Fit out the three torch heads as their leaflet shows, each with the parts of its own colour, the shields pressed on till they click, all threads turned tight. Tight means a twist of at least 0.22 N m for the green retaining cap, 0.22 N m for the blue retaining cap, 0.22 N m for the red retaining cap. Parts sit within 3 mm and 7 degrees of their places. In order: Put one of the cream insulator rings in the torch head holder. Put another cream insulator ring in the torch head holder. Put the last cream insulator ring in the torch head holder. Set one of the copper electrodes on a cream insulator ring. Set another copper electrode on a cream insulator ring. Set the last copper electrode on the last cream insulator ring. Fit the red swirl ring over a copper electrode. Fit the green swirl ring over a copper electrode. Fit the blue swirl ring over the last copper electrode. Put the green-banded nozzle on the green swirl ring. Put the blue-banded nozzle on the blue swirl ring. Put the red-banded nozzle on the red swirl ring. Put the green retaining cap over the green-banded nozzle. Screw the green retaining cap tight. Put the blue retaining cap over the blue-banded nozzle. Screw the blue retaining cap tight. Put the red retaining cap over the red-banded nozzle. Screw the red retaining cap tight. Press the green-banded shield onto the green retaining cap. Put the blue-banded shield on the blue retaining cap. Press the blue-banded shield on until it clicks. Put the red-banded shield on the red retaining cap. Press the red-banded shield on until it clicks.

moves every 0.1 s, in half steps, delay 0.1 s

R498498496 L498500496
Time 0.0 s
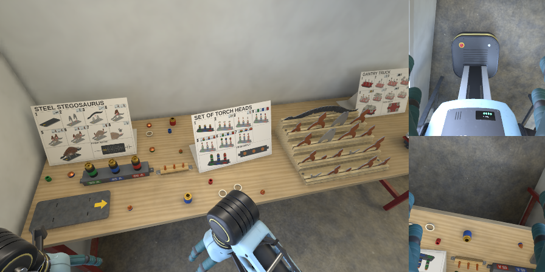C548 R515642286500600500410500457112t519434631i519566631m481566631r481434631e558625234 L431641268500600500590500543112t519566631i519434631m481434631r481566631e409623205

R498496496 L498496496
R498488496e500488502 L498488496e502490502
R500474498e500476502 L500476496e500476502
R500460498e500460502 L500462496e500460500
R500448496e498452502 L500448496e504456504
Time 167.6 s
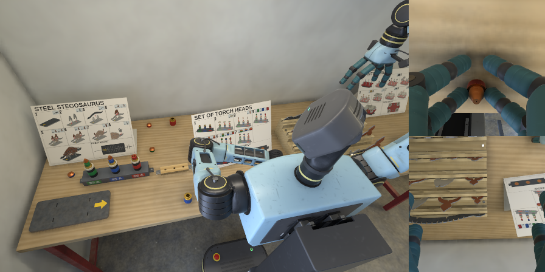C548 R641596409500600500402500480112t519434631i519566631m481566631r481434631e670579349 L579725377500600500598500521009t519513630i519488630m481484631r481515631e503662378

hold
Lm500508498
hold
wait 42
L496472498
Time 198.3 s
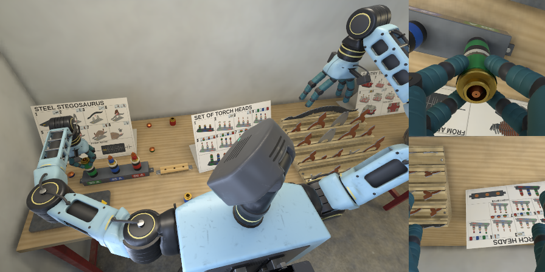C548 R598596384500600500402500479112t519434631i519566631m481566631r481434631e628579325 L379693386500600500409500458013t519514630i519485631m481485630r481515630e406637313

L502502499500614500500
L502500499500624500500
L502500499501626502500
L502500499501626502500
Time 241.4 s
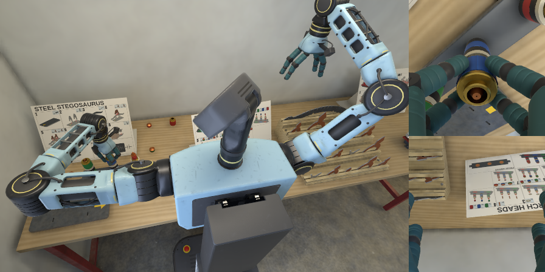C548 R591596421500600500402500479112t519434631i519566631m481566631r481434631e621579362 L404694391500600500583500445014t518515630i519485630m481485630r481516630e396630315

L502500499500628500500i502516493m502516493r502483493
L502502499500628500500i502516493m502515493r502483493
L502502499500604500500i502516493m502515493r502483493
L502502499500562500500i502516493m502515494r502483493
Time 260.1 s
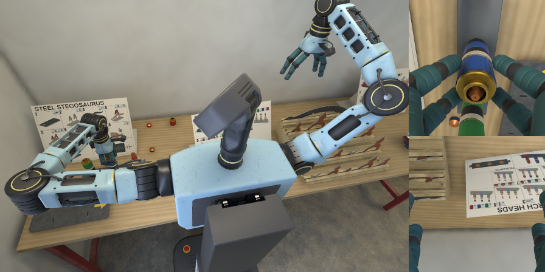C548 R591596421500600500402500479112t519434631i519566631m481566631r481434631e620579361 L404694391500600500537500407029t519523631i519478631m481477631r481523631e396628316

L501500497500366500500
L502500499500366500500
L502498499500366500500t500500501
L502498499500366500500
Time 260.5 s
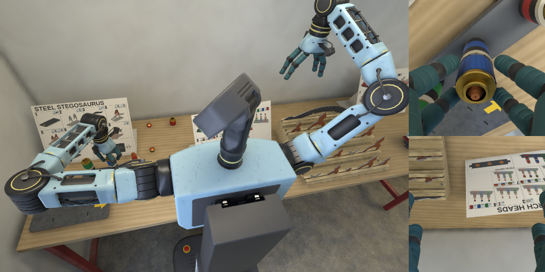C548 R591596421500600500402500479112t519434631i519566631m481566631r481434631e620579361 L404695391500600500593500464031t519523631i519476631m481476631r481524631e396628316

L501498497500366500500
L501498497500366500500
L501498497501366502500
L502500499501366502500
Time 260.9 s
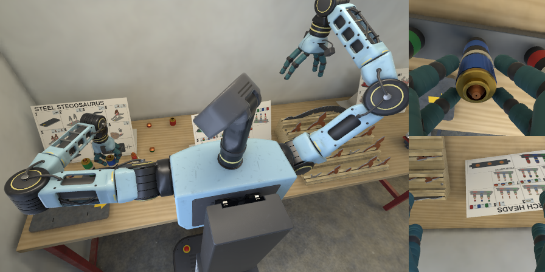C548 R591596421500600500402500479112t519434631i519566631m481566631r481434631e620579361 L404694391501600500589500545031t519523631i519476631m481476631r481524631e396628316

L502500499500366500500
L502500499500366500500
L502498499500366500500
L503498498500366500500
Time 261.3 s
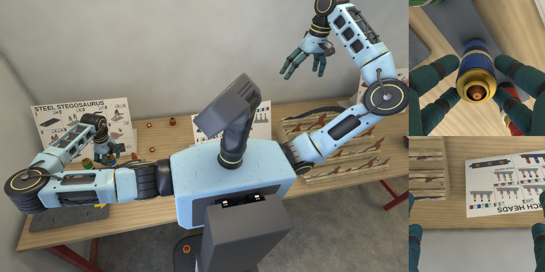C548 R591596421500600500402500479112t519434631i519566631m481566631r481434631e620579361 L404695391500600500527500596031t519523631i519476631m481476631r481524631e396627316

L502498496500368500500
L501498497500368500500
L502498499500366500500
L502498499500366500500
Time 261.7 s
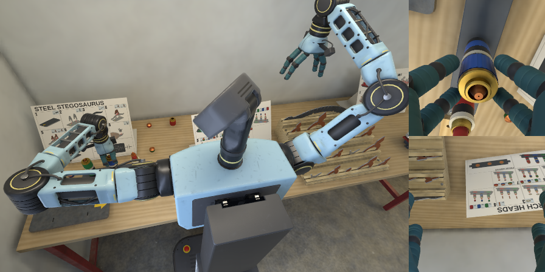C548 R591596421500600500402500479112t519434631i519566631m481566631r481434631e620579361 L404694391500600500447500585031t519523631i519476631m481476631r481524631e396627316

L502500499500366500500
L501500497499366498500e498510501
L501500497499366498500
L502498499500366500500
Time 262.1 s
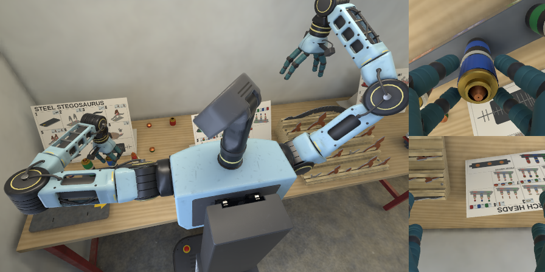C548 R591596421500600500402500479112t519434631i519566631m481566631r481434631e620579361 L404695391500600500402500518031t519523631i519476631m481476631r481524631e396627316

L502498499500366500500
L502498499500366500500
L501498497500366500500
L501498497500374500500
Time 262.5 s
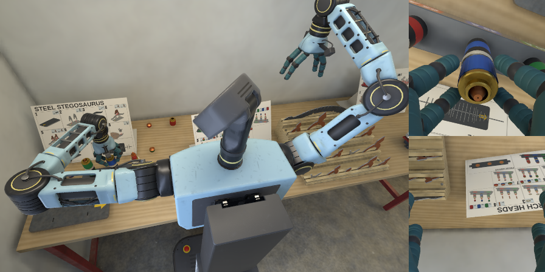C548 R591596421500600500402500479112t519434631i519566631m481566631r481434631e620579361 L404694391500600500420500439031t519523631i519476631m481476631r481524631e396628316

L501498497500412500500
hold
L502500499
hold
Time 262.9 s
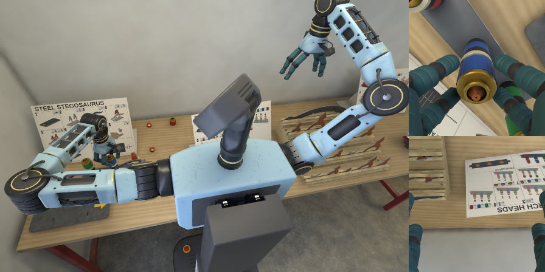C548 R591596421500600500402500479112t519434631i519566631m481566631r481434631e620579361 L404694391500600500458500409031t519523631i519476631m481476631r481524631e396628316

hold
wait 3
L499500498
hold
hold
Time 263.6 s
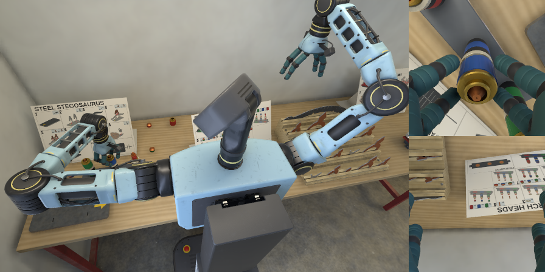C548 R591596421500600500402500479112t519434631i519566631m481566631r481434631e620579361 L404695391500600500458500409031t519523631i519476631m481476631r481524631e396628316

hold
Lt500494500i500506500m500505501r500494500
L503500498500502500500i500510500m500510501r500490500
Lt500494499i500505500r500495500
L502500499500510500500t500494500i500505500r500495500
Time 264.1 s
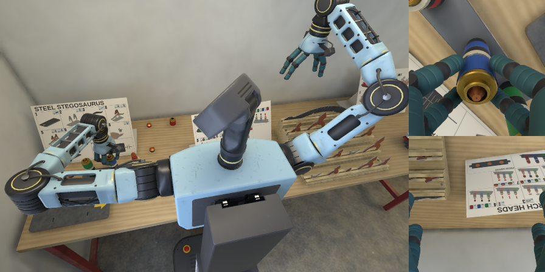C548 R591596421500600500402500479112t519434631i519566631m481566631r481434631e620579361 L404695391500600500458500409022t519519632i519481631m481480631r481519631e396628316

L501498497500544500500t500497499i500504499m500504498r500496499
L501498497500582500500t500493497i500511496m500511495r500488495
L501498497500608500500t500492496i500514494m500514494r500485494
L502498499500618500500t499491496i500515493m500516493r500484493
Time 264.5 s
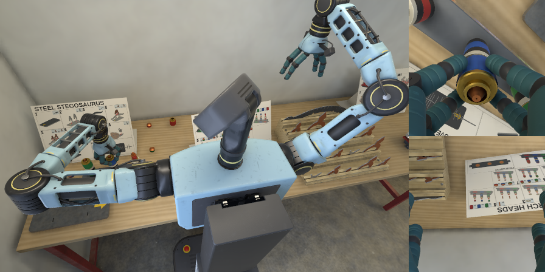C548 R591596421500600500402500479112t519434631i519566631m481566631r481434631e620579361 L404695391500600500438500422015t519515631i519484631m481484631r481517631e396628316

L502498499501620502500t499491497i500517493m500517493r500483493
L502496499501622502500t499490496i500518492m500518492r500481492
L502496499500622500500
L502496499500622500500r500482492
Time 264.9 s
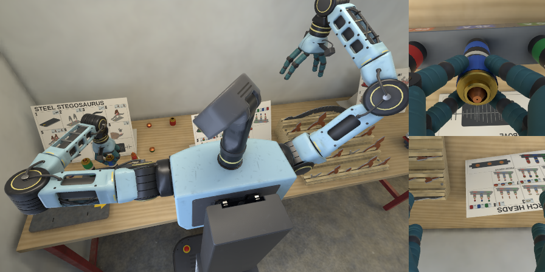C548 R591596421500600500402500479112t519434631i519566631m481566631r481434631e620579361 L404695391500600500400500493013t519514630i519485630m481485631r481515630e396628316

L502496499500622500500
L502496499500620500500
L502496499500620500500
L502496499500620500500
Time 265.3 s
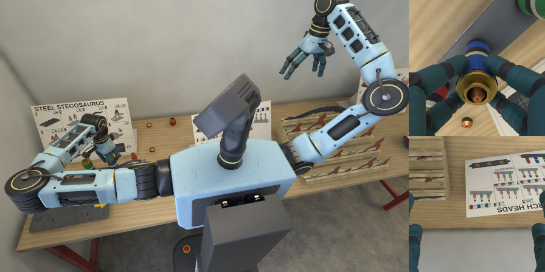C548 R591596421500600500402500479112t519434631i519566631m481566631r481434631e620579361 L404695391500600500423500563013t519514630i519485630m481485631r481515630e396628316

L502496499502622499500
L502496499502622499500
L502496499501622502500
L502496499501616502500
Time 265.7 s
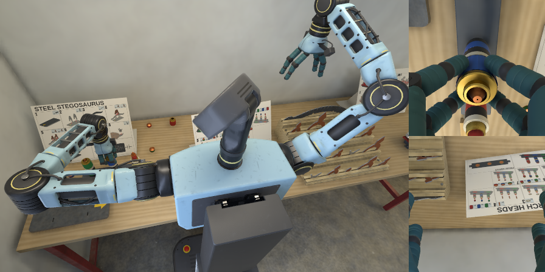C548 R591596421500600500402500479112t519434631i519566631m481566631r481434631e620579361 L404695391501600500487500599013t519514630i519485630m481485631r481515630e396628316

L502496499500596500500
L502496499500572500500
L502496499500556500500
L503496498502550499500t500492497i500516493m500516493r500484493
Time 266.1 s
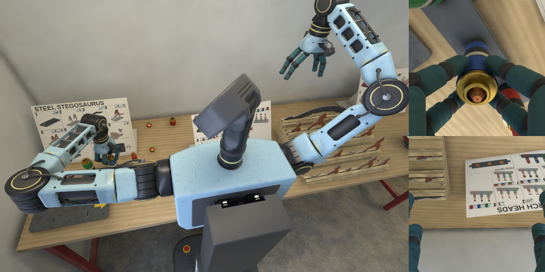C548 R591596421500600500402500479112t519434631i519566631m481566631r481434631e620579361 L404695391500600500542500591013t519514630i519485630m481485631r481515630e396628316

L502496499502548499500t500493497i500514494m500514494r500486494
L502496499500548500500t499492497i500516493m500516493r500484493
L502496499500548500500t499490496i500518492m500518492r500481492
L502496499500546500500
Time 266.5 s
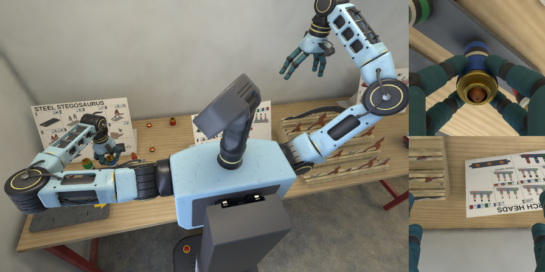C548 R591596421500600500402500479112t519434631i519566631m481566631r481434631e620579361 L404695391500600500564500577013t519514630i519485630m481485631r481516631e396627316

L502496499500538500500m500517493
L503496498501528502500t499491497
L502498499500496500500
hold
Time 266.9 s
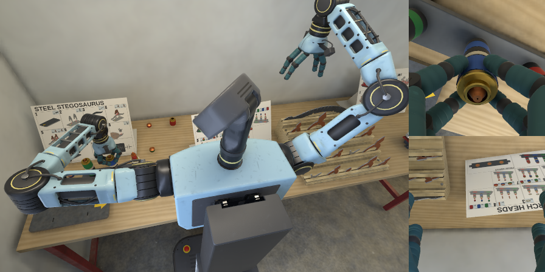C548 R591596421500600500402500479112t519434631i519566631m481566631r481434631e620579361 L404695391500600500581500559013t520513630i519484630m481487630r481516631e396628316

hold
L502498499
hold
Lt499493497i500514494m500512495r500486494
Lt500498499i500505498m500504498r500495498
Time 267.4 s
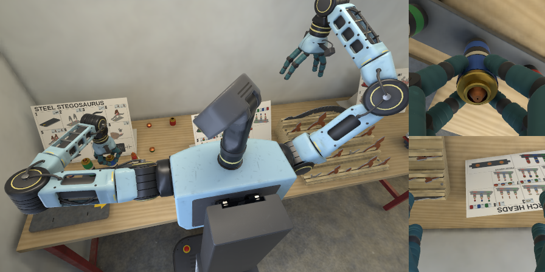C548 R591596421500600500402500479112t519434631i519566631m481566631r481434631e620579361 L404695391500600500577500564014t520514630i519484630m481485631r481516631e396628316

Lt500501500i500499500m500499500r500501500
Lt500503500i500497500m500497500r500503500
Lt500505500i500495500m500495500r500505500
Lt499510501i500491500m500490500r500509500
Lt499509501i500492500m500489500r500507500
Lt499505500i500496500m500493500r500504500
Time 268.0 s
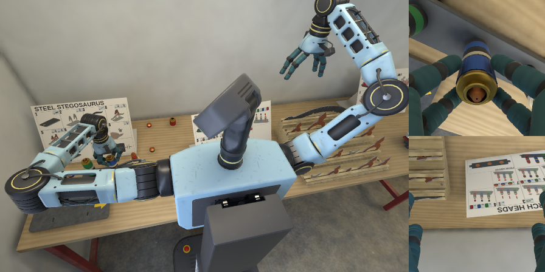C548 R591596421500600500402500479112t519434631i519566631m481566631r481434631e620579361 L404695391500600500577500564025t520520630i519479631m481480631r481521631e396628316

Lt499501500m500498500r500501500
Lm500501500
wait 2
L502476499
L502452499
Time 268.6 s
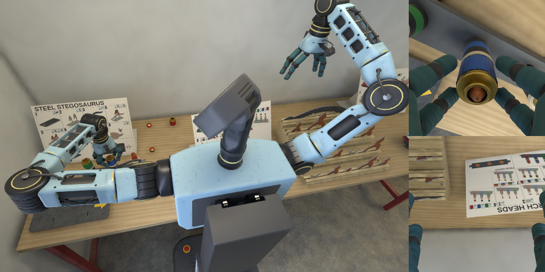C548 R591596421500600500402500479112t519434631i519566631m481566631r481434631e620579361 L404695391500600499577500564034t518525631i519474631m481475631r481525631e396628316

L502426499
L502412496
L502418496
L501434497
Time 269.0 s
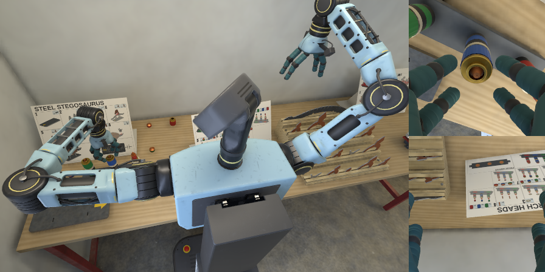C548 R591596421500600500402500479112t519434631i519566631m481566631r481434631e620579361 L404686391500600500577500564034t518525631i519474631m481475631r481525631e396626315

L502462499
L502482499
hold
hold
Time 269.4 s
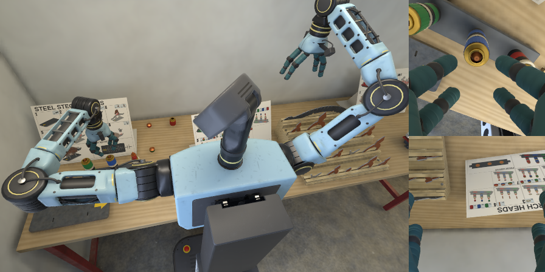C548 R591596421500600500402500479112t519434631i519566631m481566631r481434631e620579361 L404676391500600500577500564034t518525631i519474631m481475631r481525631e396626315

hold
B503496500
B511487499
B520475498
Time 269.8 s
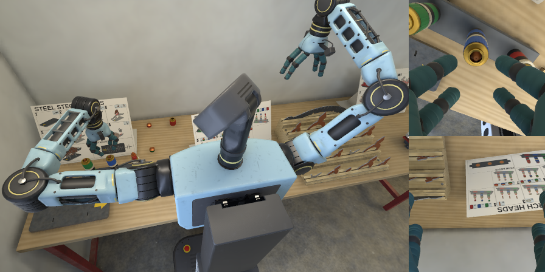C548 R591596421500600500402500479112t519434631i519566631m481566631r481434631e621579362 L404676391501600500577500564034t518525631i519474631m481475631r481525631e397626316

B524469498
B523471498
B516480498
hold
